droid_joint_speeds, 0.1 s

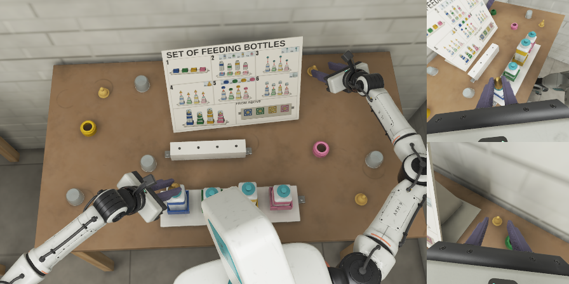R joints 85 54 -98 57 -74 35 -17, 719 -439 77, 68 16 -72, 23 -97 0, 54. L joints 101 69 -91 133 98 -56 2, 399 124 192, 29 -54 -79, -88 -47 0, 21. Torso joints 321. Base. Camera 0 83 1446, 37 -7 -93, -23 -97 -1

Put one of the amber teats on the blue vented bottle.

[-0.05, -0.06, 0.05, -0.13, 0.08, 0.01, -0.12, 0.58, 0.00, 0.00, 0.00, 0.00, 0.00, 0.00, 0.01, 0.87, -0.001, 0.000, 0.000, 0.00]
